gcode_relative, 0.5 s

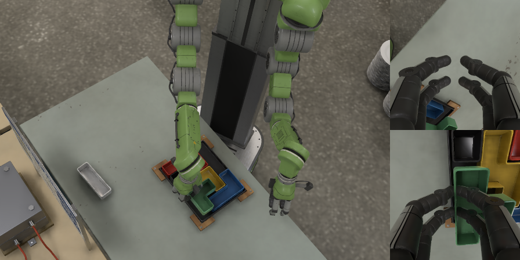R 585 101 939, -5 1 -100, -91 42 5, 0, tips 18 -5 146, 18 7 146, -18 7 145, -18 -6 145. L 505 399 986, 28 13 -95, 88 36 31, 12, tips 18 15 147, 18 -14 146, -18 -14 147, -18 14 146. Base. Camera 1211 336 2512, -47 -18 -86, -47 88 7

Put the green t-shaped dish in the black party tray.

T1 G91 G1 X0.1 Y0.1 Z-18.1 A0.1 B0.6 C0.0 S0.5
T2 G91 G1 X0.0 Y0.0 Z0.0 A0.0 B0.0 C0.0 S12.7
